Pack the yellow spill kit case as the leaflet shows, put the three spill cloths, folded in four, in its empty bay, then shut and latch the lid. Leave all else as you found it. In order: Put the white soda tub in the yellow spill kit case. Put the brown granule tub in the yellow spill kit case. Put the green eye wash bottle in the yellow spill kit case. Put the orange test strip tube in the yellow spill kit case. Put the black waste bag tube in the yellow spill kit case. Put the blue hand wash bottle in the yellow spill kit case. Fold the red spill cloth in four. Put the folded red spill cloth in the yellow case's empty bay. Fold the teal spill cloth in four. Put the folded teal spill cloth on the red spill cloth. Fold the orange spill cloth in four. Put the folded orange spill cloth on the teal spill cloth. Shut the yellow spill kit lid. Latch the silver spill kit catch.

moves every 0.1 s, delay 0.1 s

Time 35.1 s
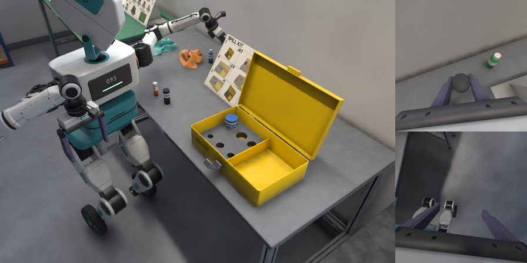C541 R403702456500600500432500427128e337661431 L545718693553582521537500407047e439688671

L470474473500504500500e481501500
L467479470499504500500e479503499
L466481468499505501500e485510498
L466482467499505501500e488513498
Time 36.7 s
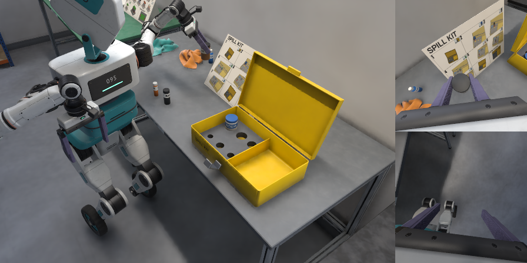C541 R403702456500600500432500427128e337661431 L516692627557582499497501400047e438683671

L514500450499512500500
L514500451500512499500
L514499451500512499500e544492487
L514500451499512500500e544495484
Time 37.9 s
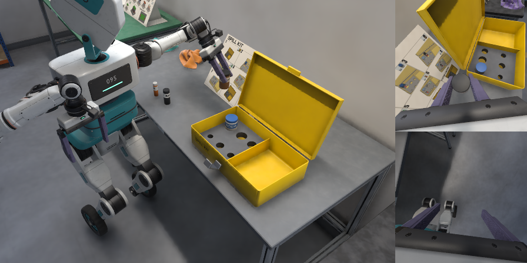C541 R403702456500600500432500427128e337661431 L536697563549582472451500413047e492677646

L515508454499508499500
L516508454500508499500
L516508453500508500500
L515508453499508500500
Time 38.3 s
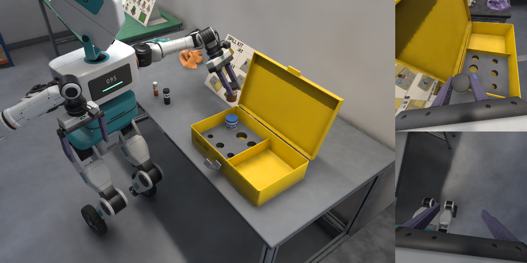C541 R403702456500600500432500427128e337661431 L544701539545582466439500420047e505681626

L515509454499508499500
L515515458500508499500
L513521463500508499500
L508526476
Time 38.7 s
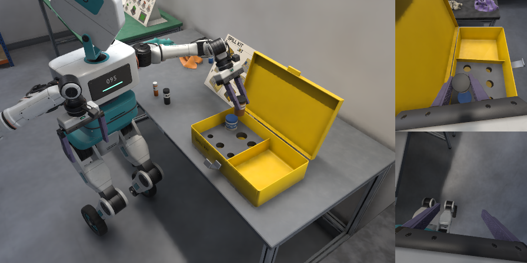C541 R403702456500600500432500427128e337661431 L550707520540583461430500429047e510684612

L505530489
L502533497e497510509
L501533500e497508509
L500525501e498506506
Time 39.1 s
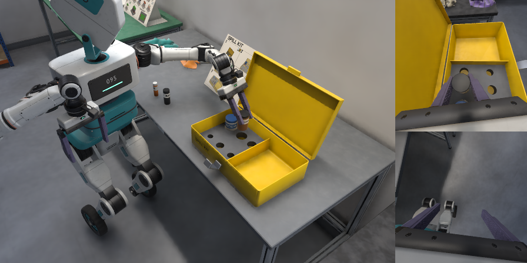C541 R403702456500600500432500427128e337661431 L552721515540582459428501430047e509689612

L499517501
L500507500
hold
hold
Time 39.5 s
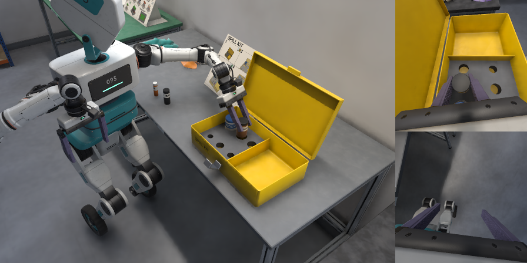C541 R403702456500600500432500427128e337661431 L552727515540582459428500430047e509690613

hold
L500502500
L500504500
L500508499
L500511499
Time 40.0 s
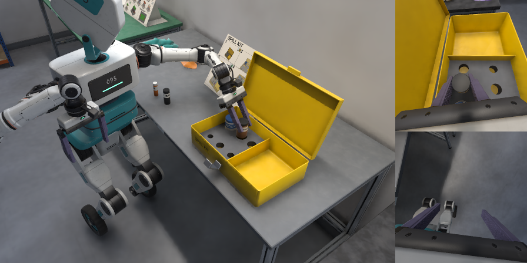C541 R403702456500600500432500427128e337661431 L552728515540582459428500430047e509690613

L500514500
L500514500
L500511500
L500507500
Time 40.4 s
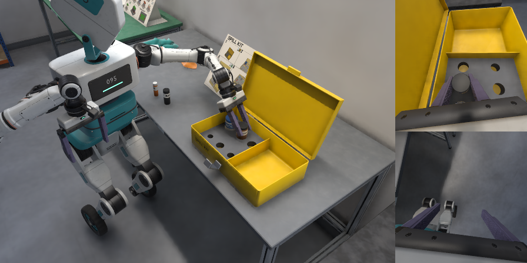C541 R403702456500600500432500427128e337661431 L552734514540582459428500430047e509692614

hold
L500501500
hold
hold
L499500500500500500517
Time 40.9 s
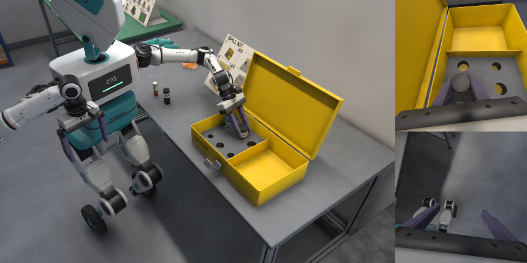C541 R403702456500600500432500427128e337661431 L552736514540582459428500430047e508693614

hold
hold
hold
hold
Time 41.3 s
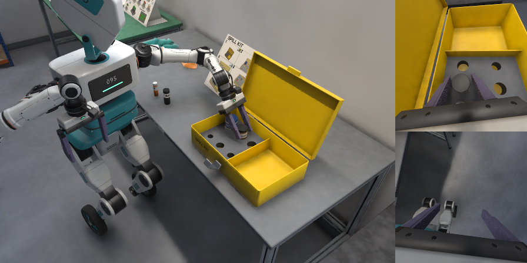C541 R403702456500600500432500427128e337661431 L552736514540582459428500430064e508693614

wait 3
L498489502
L496476505
L494464507
L493456509
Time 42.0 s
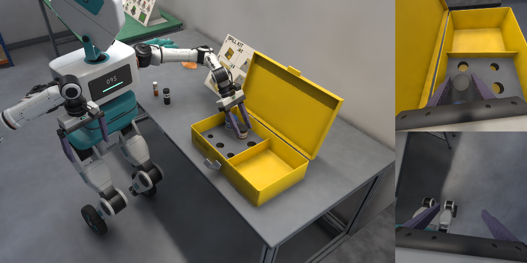C541 R403702456500600500432500427128e337661431 L551731515540582459429500430064e509691615

L491454514
L489457519
L488464528500497500500
L487472536500494501500e492486525
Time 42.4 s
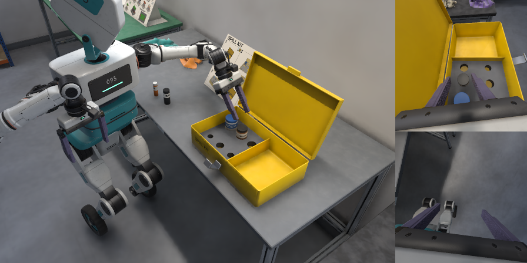C541 R403702456500600500432500427128e337661431 L547711521540582459428500430064e508685617

L487481543500493501500e487487532
L487488546500492500500
L487492547500492500500
L486492547500492501500
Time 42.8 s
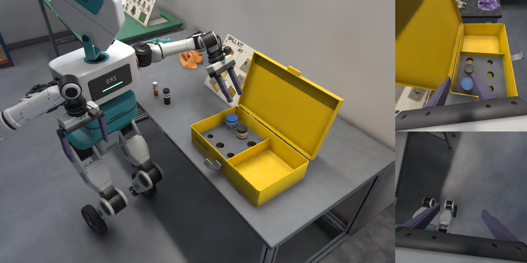C541 R403702456500600500432500427128e337661431 L541702539545581463436500423064e503680631

L486492548500492501500
L486492548501492501500
L486492548501493501500
L487492548500493501500
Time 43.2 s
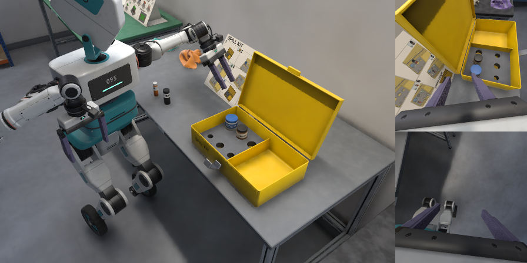C541 R403702456500600500432500427128e337661431 L535698560549581468446500416064e491677647

L487492548500492501500
L486493548500492501500e460501526
L486495548501491500500e458504524
L487496548501490500500
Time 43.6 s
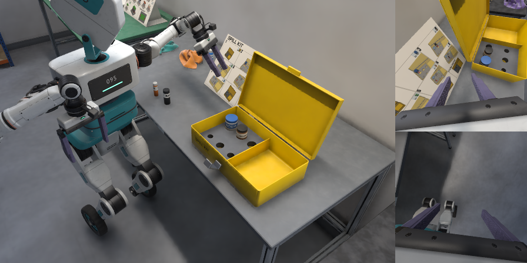C541 R403702456500600500432500427128e337661431 L528694584552582475457499410064e467675664

L487497549500490500500
L486499549500489500500
L486500549500488500500e457511510
L487500545501489500500e464512505
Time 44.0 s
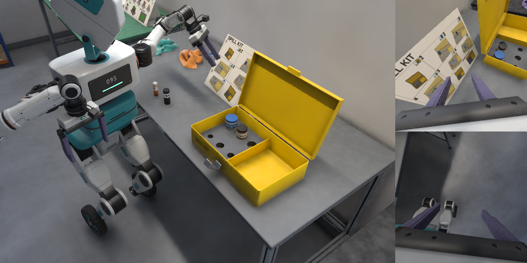C541 R403702456500600500432500427128e337661431 L522693603556581482470499405064e451677669

L492500528501493500500
L498500510
hold
hold
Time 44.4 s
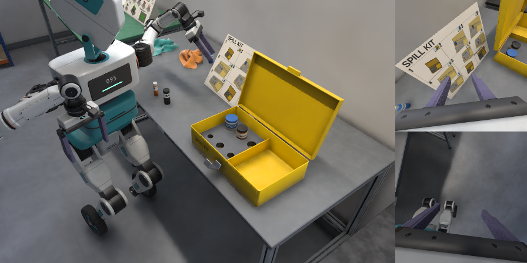C541 R403702456500600500432500427128e337661431 L518693615558581488480500402064e440681671

L494500521500495500500
L488500542500490500500
L485500550500489499500
L486500549500489499500e473523497
